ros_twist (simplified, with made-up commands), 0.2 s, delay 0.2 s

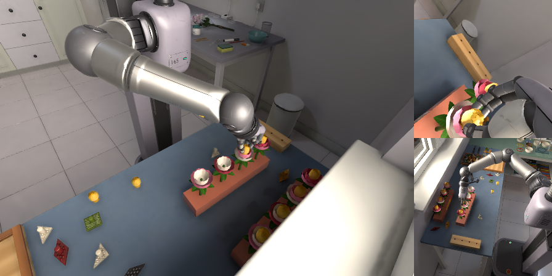R 521 -66 141, 3 2 -100, -6 100 1, 16, tips 13 23 104, 20 52 105, 5 51 105, -8 36 48. Base. Camera 723 -423 549, -51 50 -70, 66 75 6

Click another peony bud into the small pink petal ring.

twist: {linear: {x: 0.001, y: 0.000, z: 0.062}, angular: {x: 0.00, y: 0.00, z: 0.00}}
gripper: {position: 0.001}
thumb: {thumb_x: 0.000, thumb_y: 0.000, thumb_z: 0.000}
index: {index_x: 0.000, index_y: 0.000, index_z: 0.000}
middle: {middle_x: 0.000, middle_y: 0.000, middle_z: 0.000}
ring: {ring_x: 0.000, ring_y: 0.000, ring_z: 0.000}
cmd_vel: {linear: {x: 0.000, y: 0.000}, angular: {z: 0.00}}
